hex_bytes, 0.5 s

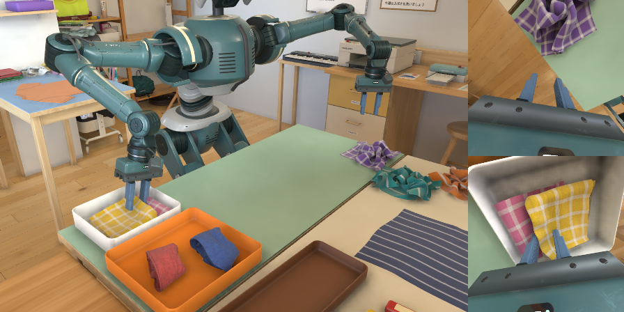R -253 532 855, -17 97 -17, -67 -24 -70, 28. L 467 446 1314, -1 100 0, -100 -1 7, 35. Base. Camera 565, 0 42 91, 100 1 0

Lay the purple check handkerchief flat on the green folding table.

8067B37C28998077FBBF1800800800800800800AF8800800800
